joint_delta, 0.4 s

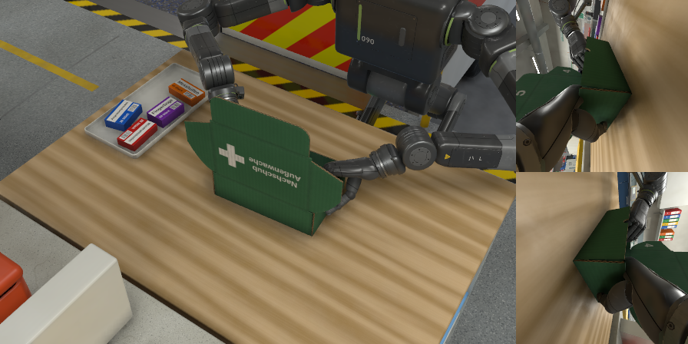R joints 76 47 -67 102 80 -44 -58, 589 -115 22, 66 7 -74, -6 100 4, 3, tips 10 37 122, 19 54 124, 5 55 123, -13 57 122, -29 57 110. L joints 76 52 -73 110 64 -33 -32, 568 111 23, 67 -9 -74, -10 97 -21, 8, tips 9 -35 122, 21 -54 123, 4 -61 124, -13 -60 121, -28 -63 109. Torso joints 191. Base. Camera 1329 466 953, -58 -40 -71, -56 83 0

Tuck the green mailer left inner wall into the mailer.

R479509520489564530440497t500499500i501500500m500501500r500501500l500501500 L490499496498481513494499t500501500i500500501m500500500r500499500l500499500 T498 B500500500
